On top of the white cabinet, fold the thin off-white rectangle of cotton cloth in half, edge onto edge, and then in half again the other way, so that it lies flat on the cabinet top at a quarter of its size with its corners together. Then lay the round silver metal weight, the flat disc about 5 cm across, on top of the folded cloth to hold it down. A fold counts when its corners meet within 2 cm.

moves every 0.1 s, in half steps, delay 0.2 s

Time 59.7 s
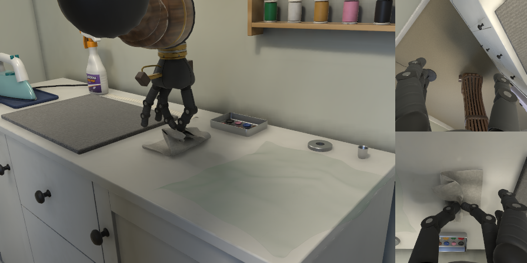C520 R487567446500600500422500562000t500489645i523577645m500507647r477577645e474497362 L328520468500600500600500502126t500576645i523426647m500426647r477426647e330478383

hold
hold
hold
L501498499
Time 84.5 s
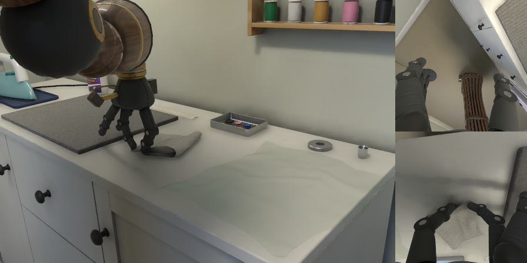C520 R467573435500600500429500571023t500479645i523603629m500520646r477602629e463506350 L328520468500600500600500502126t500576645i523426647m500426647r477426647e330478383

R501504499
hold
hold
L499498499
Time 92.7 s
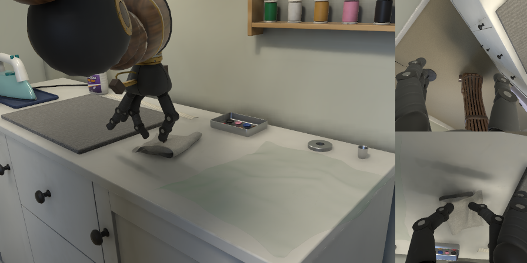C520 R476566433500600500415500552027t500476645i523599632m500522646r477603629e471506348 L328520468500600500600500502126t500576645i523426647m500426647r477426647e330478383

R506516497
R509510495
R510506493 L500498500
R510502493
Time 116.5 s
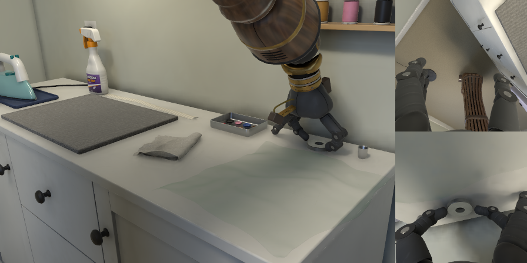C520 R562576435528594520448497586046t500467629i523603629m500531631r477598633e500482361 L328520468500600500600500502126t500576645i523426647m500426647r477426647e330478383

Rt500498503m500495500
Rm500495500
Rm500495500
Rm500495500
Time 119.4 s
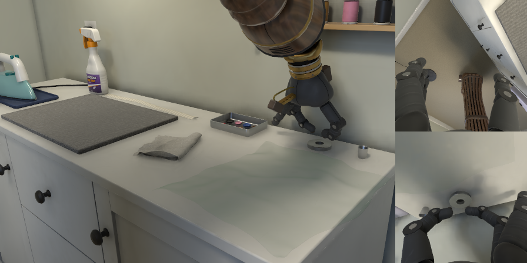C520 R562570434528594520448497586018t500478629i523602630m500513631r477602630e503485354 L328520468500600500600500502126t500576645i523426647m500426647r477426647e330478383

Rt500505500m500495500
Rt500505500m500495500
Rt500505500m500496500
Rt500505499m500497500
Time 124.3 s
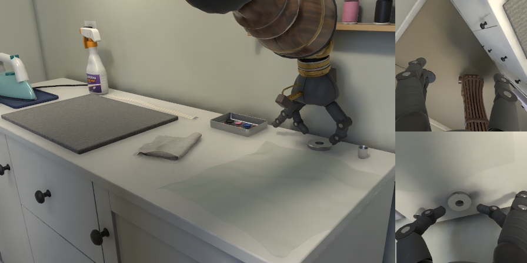C520 R563573435517597514444498583057t500462635i523601631m500537636r477602630e506492358 L328534468500600500600500502126t500576645i523426647m500426647r477426647e330492383

R499498499
hold
R500500500
R500502500
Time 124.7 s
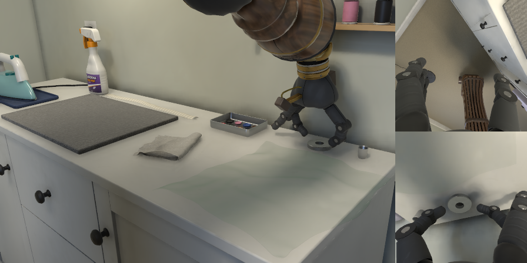C520 R562573435517597514444498583057t500462635i523601631m500537636r477602630e506493358 L328534468500600500600500502126t500576645i523426647m500426647r477426647e330492383

hold
hold
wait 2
R500502500
hold
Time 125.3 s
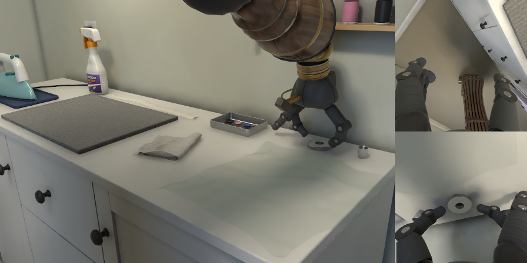C520 R562573435517597514444498583057t500462635i523601631m500537636r477602630e506492358 L328534468500600500600500502126t500576645i523426647m500426647r477426647e330492383

R500502500
hold
hold
hold
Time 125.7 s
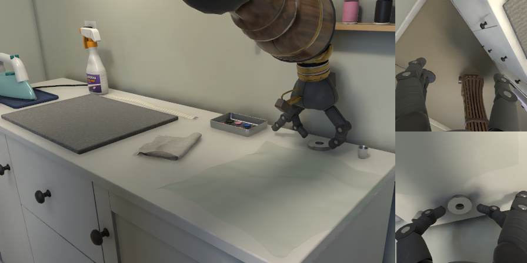C520 R562574435517597514444498583057t500462635i523601631m500537636r477602630e506492359 L328534468500600500600500502126t500576645i523426647m500426647r477426647e330492383

hold
R500500500
R500502500
hold
R501500499
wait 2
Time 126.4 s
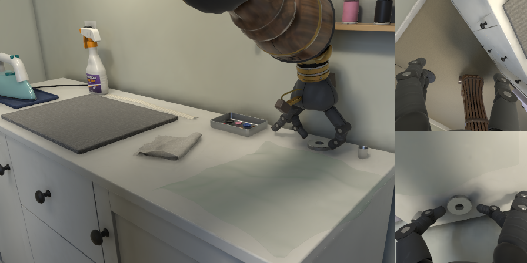C520 R563574435517597514444498583057t500462635i523601631m500537636r477602630e506492359 L328534468500600500600500502126t500576645i523426647m500426647r477426647e330492383

hold
hold
R500500500
hold
R500502500
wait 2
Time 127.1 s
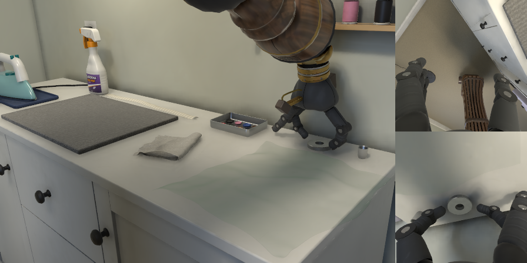C520 R563575435517597514444498583057t500462635i523601631m500537636r477602630e506492360 L328534468500600500600500502126t500576645i523426647m500426647r477426647e330492383

hold
Rt500505495i500502498m500495494
Rt500505494
Rm500495495
Ri500502498m500496498
Rt500501499m500496499
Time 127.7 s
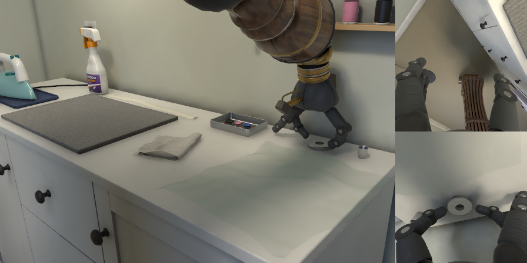C520 R563575435517597514444498583047t500466630i523601631m500532631r477602630e506492360 L328534468500600500600500502126t500576645i523426647m500426647r477426647e330492383

Rt500501500m500495500
Rt500502501m500495500
Rt500503501m500495500
Rt500508501m500495500
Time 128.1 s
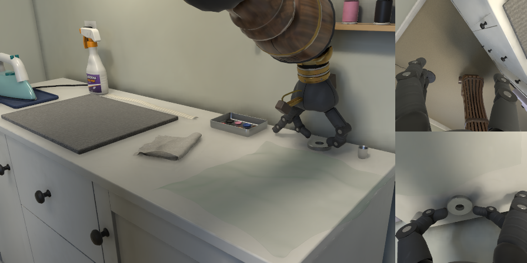C520 R563575435517597514444498583041t500468628i523600631m500527630r477602630e506492360 L328534468500600500600500502126t500576645i523426647m500426647r477426647e330492383

Rt500507500m500495500
Rm500495500
Rt500503500m500495500
Rt500503500m500495500
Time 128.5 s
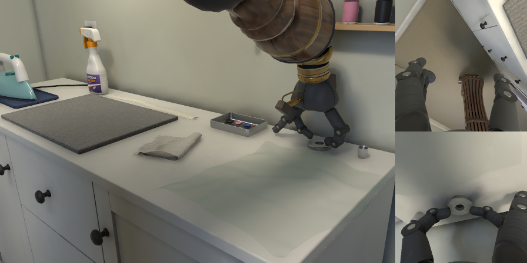C520 R563575435517597514444498583029t500474629i523600631m500521630r477602630e506492360 L328534468500600500600500502126t500576645i523426647m500426647r477426647e330492383

Rt500503500m500495500
Rt500504500m500495501
Rt500504500m500495501
Rt500505500m500495500
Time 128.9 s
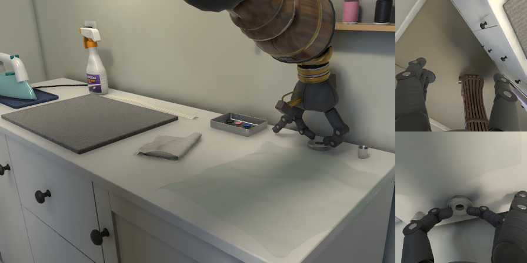C520 R563575435517597514444498583021t500477629i523600631m500516630r477602630e506492360 L328534468500600500600500502126t500576645i523426647m500426647r477426647e330492383

Rt500505500m500494500
Rt500505499m500494499
Rt500505500m500495500
Rt500505500m500495500
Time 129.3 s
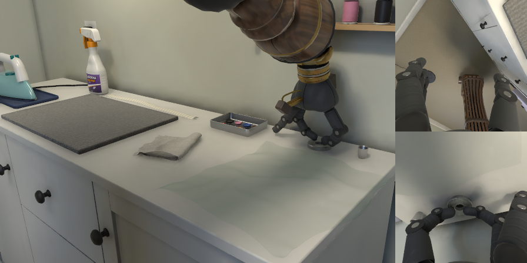C520 R563575435517597514444498583010t500482629i523600631m500509631r477602630e506492360 L328534468500600500600500502126t500576645i523426647m500426647r477426647e330492383

Rt500505500
Rt500505499
Rt500505499
R500500500t500505500
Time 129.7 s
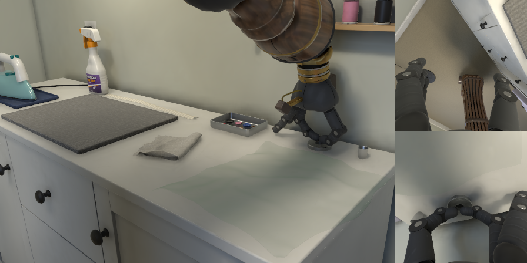C520 R563575435517597514444498583001t500486630i523600631m500505631r477602630e506492360 L328534468500600500600500502126t500576645i523426647m500426647r477426647e330492383

Rt500505500
Rt500505500
Rt500501498i500502498m500496498r500499500
Rt500501498i500499500m500495497r500497502
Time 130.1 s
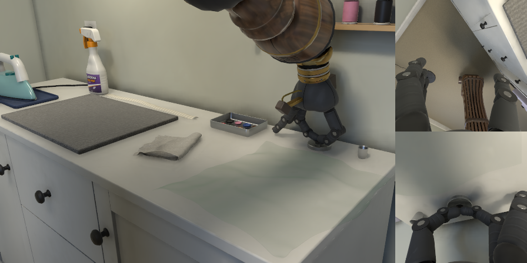C520 R563575435517597514444498583000t500491630i523600631m500505631r477602630e505491360 L328534468500600500600500502126t500576645i523426647m500426647r477426647e330492383

Rt500498499i500501499m500498498r500499501
R500498500t500488503i500503497m500512503
R499496499t500478505i500504496m500527506r500503498
Rt500474506m500530506r500504496
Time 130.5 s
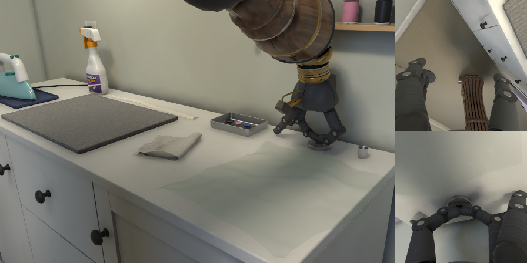C520 R563575435517597514444498583000t500488630i523598633m500506631r477598633e505491360 L328534468500600500600500502126t500576645i523426647m500426647r477426647e330492383

Rt500479504
Rt500484502m500514501
R501504499t500487501m500505500
R501502501500498500500t500495501
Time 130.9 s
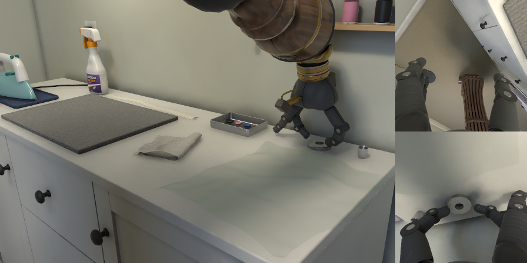C520 R562574435517597514444498583051t500465635i523597634m500535637r477602630e506492360 L328534467500600500600500502126t500576645i523426647m500426647r477426647e330492383

Rt500499500i500504497
R499498499t500502500
hold
Ri500504496
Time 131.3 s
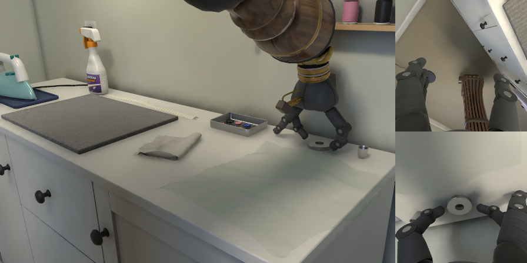C520 R563575435517597514444498583059t500460636i523598634m500537637r477602629e506492360 L328534468500600500600500502126t500576645i523426647m500426647r477426647e330492383

hold
Ri500504497
hold
hold
hold
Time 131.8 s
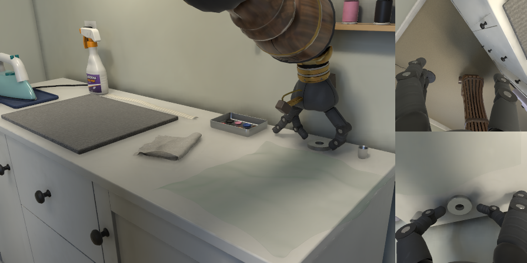C520 R563575435517597514444498583057t500462635i523600631m500537637r477602629e506492360 L328534468500600500600500502126t500576645i523426647m500426647r477426647e330492383

hold
hold
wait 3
R500502500
R500506500
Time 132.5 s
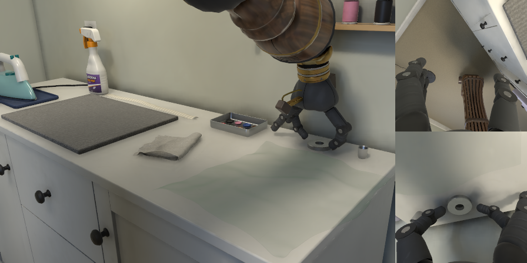C520 R563575435517597514444498583057t500462635i523603629m500537637r477602629e506492360 L328534468500600500600500502126t500576645i523426647m500426647r477426647e330492383

R500508500
R501508499
R500508500
R500506500
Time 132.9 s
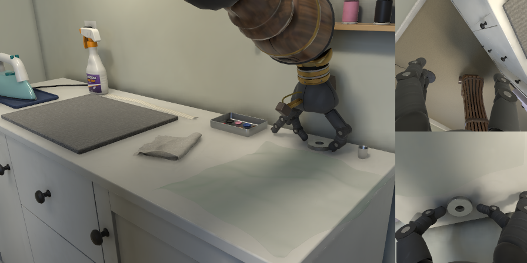C520 R563576435517597514444498583056t500462634i523603629m500537637r477602629e505491361 L328534468500600500600500502126t500576645i523426647m500426647r477426647e330492383

R500504500t500499501 L501500501
hold
hold
Rt500499502
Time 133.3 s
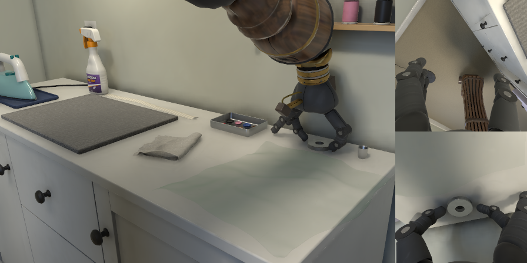C520 R563576435518597514444498583056t500462634i523603629m500537637r477602629e505491361 L328534468500600500600500502126t500576645i523426647m500426647r477426647e330492383

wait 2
Rt500505495m500495494
Rt500505494
R500504500
R500498500m500496498
Rt500501499m500496499
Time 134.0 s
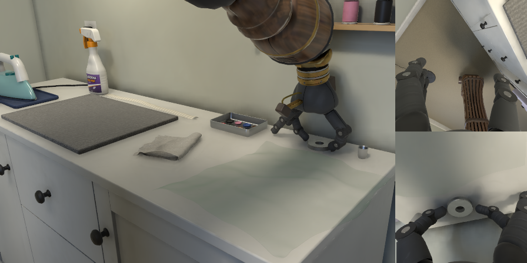C520 R563577435517597514444498583048t500466631i523603629m500532632r477602629e505491361 L328534468500600500600500502126t500576645i523426647m500426647r477426647e330492383

Rt500501500m500495500
Rt500502501m500495500
Rt500503501m500495500
Rt500504501m500500499
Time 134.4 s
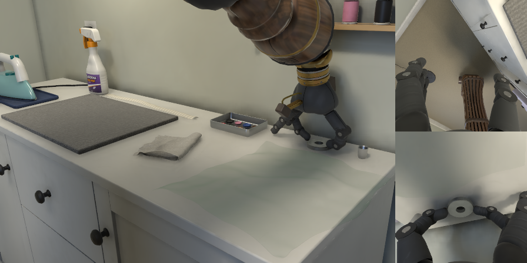C520 R563576435517597514444498583042t500467628i523603629m500528631r477602629e505491361 L328534468500600500600500502126t500576645i523426647m500426647r477426647e330492383

Rt500505499i500499501m500497498r500499501
R500502500t500506498i500495504m500493497r500496503
Rt500507497i500494505m500489496r500494505
R500502500i500494505r500494505
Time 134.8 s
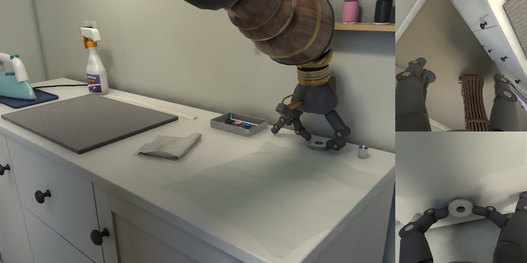C520 R563576435517597514444498583041t500469629i523603629m500528631r477602629e505491361 L328534468500600500600500502126t500576645i523426647m500426647r477426647e330492383

R500504500i500494505r500494505
Ri500494505r500494505
Ri500493505m500489497r500493505
Rr500493504
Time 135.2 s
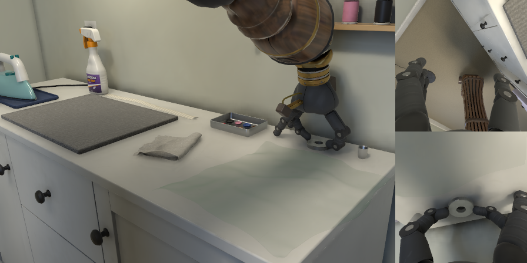C520 R563576435517597515444498583041t500469629i523596635m500528631r477595635e505490362 L328534468500600500600500502126t500576645i523426647m500426647r477426647e330492383

Ri500493505r500493504
Rr500493504
Ri500493504r500493504
Ri500493504r500493504
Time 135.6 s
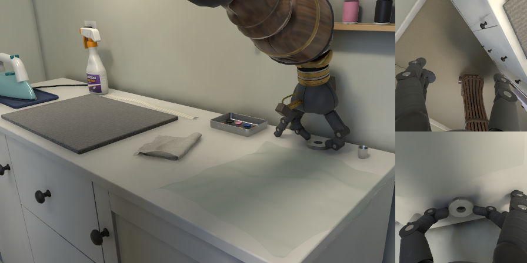C520 R563576436517597515444497583041t500469629i523594637m500528631r477587640e505490362 L328534468500600500600500502126t500576645i523426647m500426647r477426647e330492383

R501498499500500500500i500493504m500489496r500494503
R502492496499500499500
R502486496i500493504r500497501
R500482497i500493504
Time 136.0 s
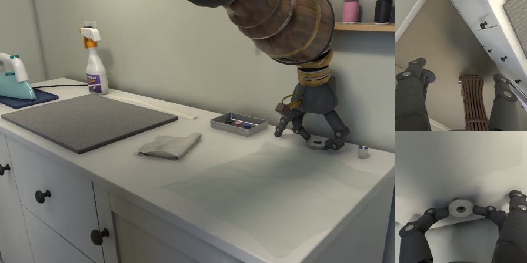C520 R563576436517597515444496583041t500469629i523591638m500528631r477580644e506491360 L328534468500600500600500502126t500576645i523426647m500426647r477426647e330492383

R499480499i500493504
R497480500i500493504
R497482497
R495482491
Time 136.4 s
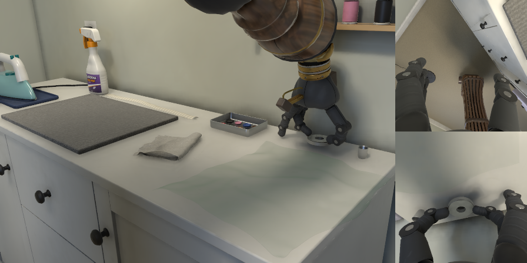C520 R563572435517597515444498583040t500469629i523583643m500528631r477577645e507492357 L328534468500600500600500502126t500576645i523426647m500426647r477426647e330492383

R488480484
R477476475
R465474472
R454476475
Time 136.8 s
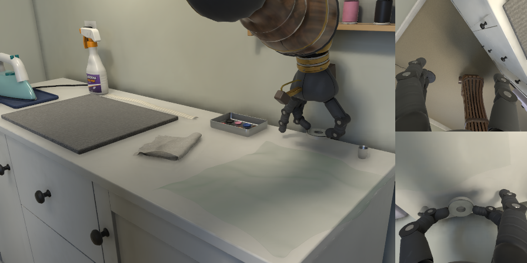C520 R560568433517597515444498583040t500469629i523579645m500528631r477577645e510496349 L328534468500600500600500502126t500576645i523426647m500426647r477426647e330492383

R444484487499496501500
R432490504500490503500
R423496515501486501500
R420498520501484501500
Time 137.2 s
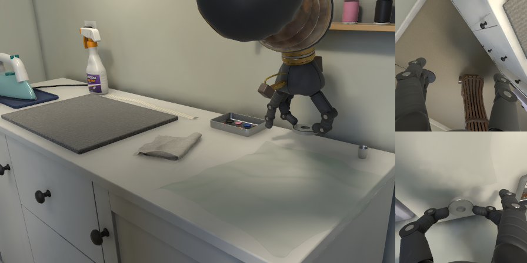C520 R549564429517597515442498581040t500469629i523579645m500528631r477577645e511499339 L328534468500600500600500502126t500576645i523426647m500426647r477426647e330492383

R417498520501484501500
R417496520501486501500
R417498520500486503500
R419498522501486501500
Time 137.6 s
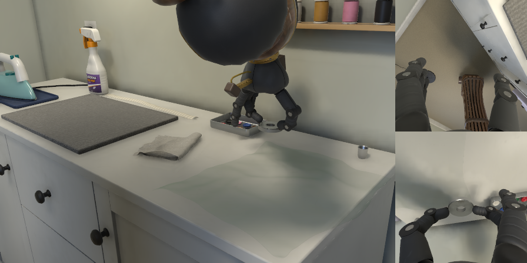C520 R531564433514597518433496574040t500469629i523579645m500528631r477577645e505505339 L328534468500600500600500502126t500576645i523426647m500426647r477426647e330492383

R417498520501486501500
R417498520501486501500
R417496520501486501500
R417496520501486501500
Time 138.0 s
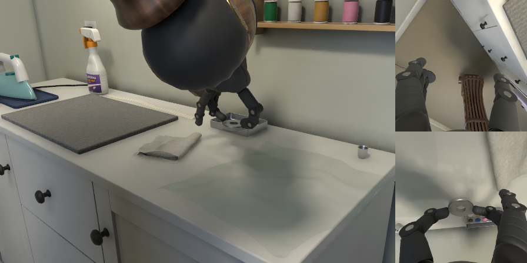C520 R513564438511597520425495566040t500469629i523579645m500528631r477577645e495511342 L328534468500600500600500502126t500576645i523426647m500426647r477426647e330492383

R419496522501484501500
R420498520501484501500
R426500518501486501500
R437502515501490501500
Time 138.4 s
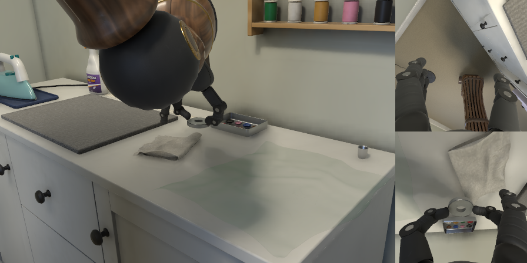C520 R497563443509597522419494558040t500469629i523579645m500528631r477577645e486515345 L328534468500600500600500502126t500576645i523426647m500426647r477426647e330492383

R457512510501492501500
R477526505
R490532501
R497530500
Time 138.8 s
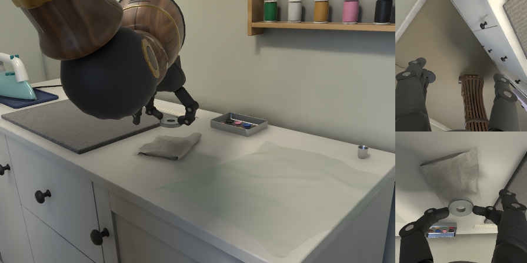C520 R484565446506597523414493551040t500469629i523579645m500528631r477577645e477518347 L328534468500600500600500502126t500576645i523426647m500426647r477426647e330492383

R499524499
R500518497
R501514499
R500514500
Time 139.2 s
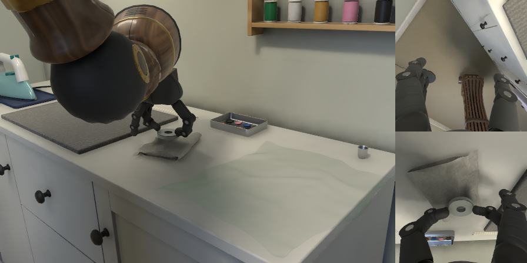C520 R482572447505597523414493551040t500469629i523579645m500528631r477577645e474519347 L328534468500600500600500502126t500576645i523426647m500426647r477426647e330492383

R500512500
hold
hold
R499498499
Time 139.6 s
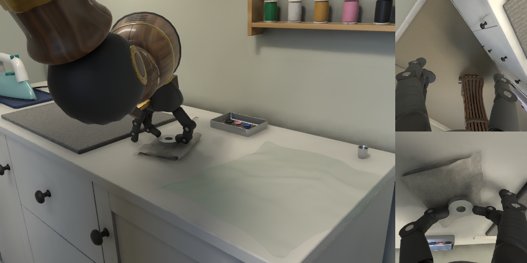C520 R482575447505597523414493551040t500469629i523579645m500528631r477577645e474519347 L328534468500600500600500502126t500576645i523426647m500426647r477426647e330492383

hold
Rt500503499m500495498
R500500500t500500499m500499500
Rt500498500m500502500
Rt500497500m500503500
Rt500495501m500505500
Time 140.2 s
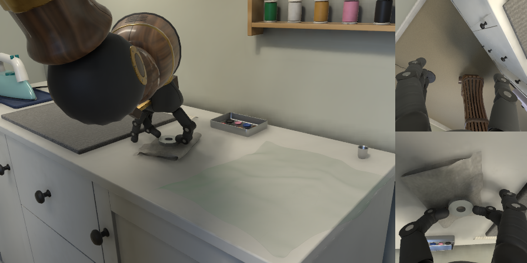C520 R482575447505597523414492551041t500469629i523579645m500528631r477577645e474519347 L328534468500600500600500502126t500576645i523426647m500426647r477426647e330492383

Rt500494505i500505497m500509506r500507497
Rt500492509i500512494m500509509r500516491
Rt500494508i500522486r500517491
Rt500497505r500515490
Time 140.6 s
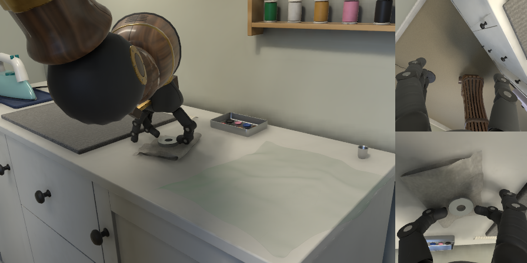C520 R482575447505597523414492551052t500464632i523581644m500535634r477581644e474519347 L328534468500600500600500502126t500576645i523426647m500426647r477426647e330492383

Rt500499502m500500501r500511492
Rt500499500i500505495r500508494
Rt500499499
R501502499t500499498i500502498r500502498
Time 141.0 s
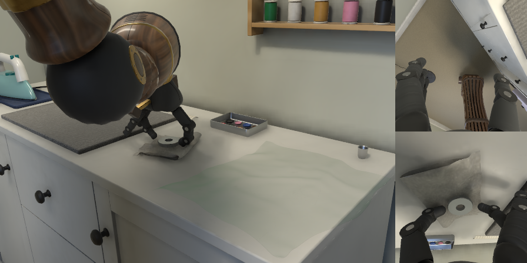C520 R482574447506597523414493551059t500462638i523600631m500539640r477599633e473519347 L328534468500600500600500502126t500576645i523426647m500426647r477426647e330492383

R501496499t500498498r500502498
R501492499
R500488500t500498501
R499484499t500498502
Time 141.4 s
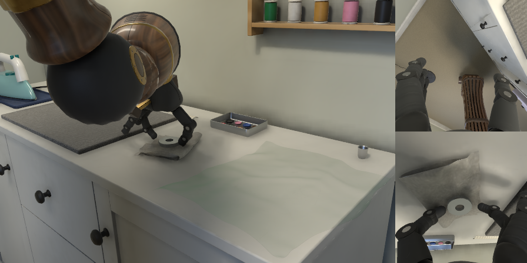C520 R482574447506597523414493551060t500462636i523602629m500539640r477600631e474519347 L328534468500600500600500502126t500576645i523426647m500426647r477426647e330492383

R500476500
R499468499
R497458497t500500501
R495450491
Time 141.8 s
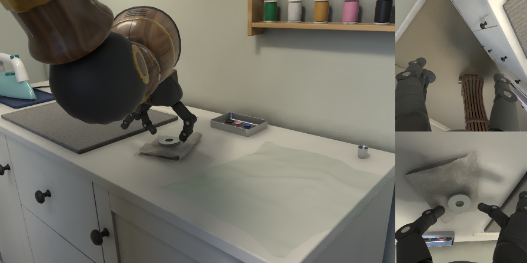C520 R482570446505597523414493551062t500459637i523603629m500539640r477601631e475518347 L328534468500600500600500502126t500576645i523426647m500426647r477426647e330492383

R489440486
R482432481
R479426478
R481434480
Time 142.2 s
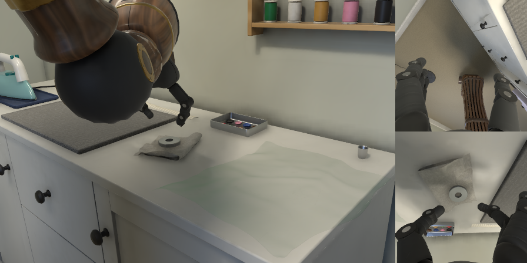C520 R480558444506597524414493551063t500459638i523603629m500539640r477601631e476518346 L328534468500600500600500502126t500576645i523426647m500426647r477426647e330492383

R485452484
R489472491
R496488498
R500498500
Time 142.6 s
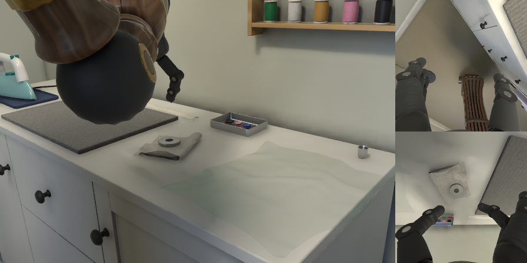C520 R476545440506597524414493551062t500459638i523603629m500539640r477601631e476518346 L328534468500600500600500502126t500576645i523426647m500426647r477426647e330492383

hold
hold
hold
hold
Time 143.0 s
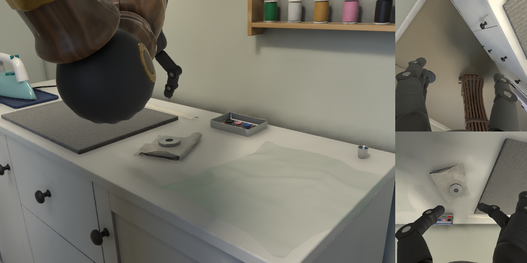C520 R476545440505597523414493551062t500459638i523603629m500539640r477601631e476518346 L328534468500600500600500502126t500576645i523426647m500426647r477426647e330492383

hold
hold
hold
hold
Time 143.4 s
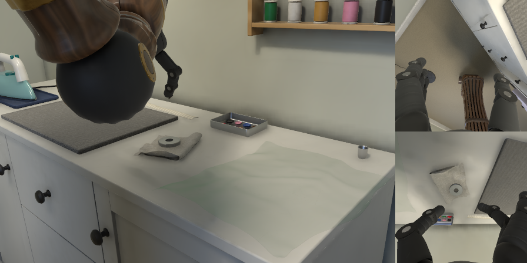C520 R476545440505597523414493551062t500459638i523603629m500539640r477601631e476518346 L328534468500600500600500502126t500576645i523426647m500426647r477426647e330492383

hold
hold
hold
hold
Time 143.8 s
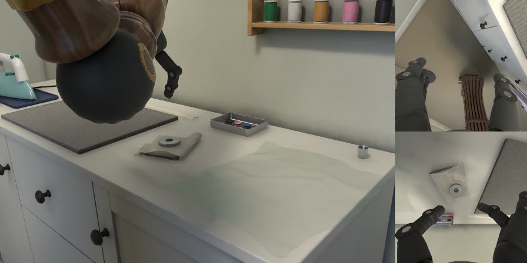C520 R476545440505597523414493551062t500459638i523603629m500539640r477601631e476518346 L328534468500600500600500502126t500576645i523426647m500426647r477426647e330492383

done
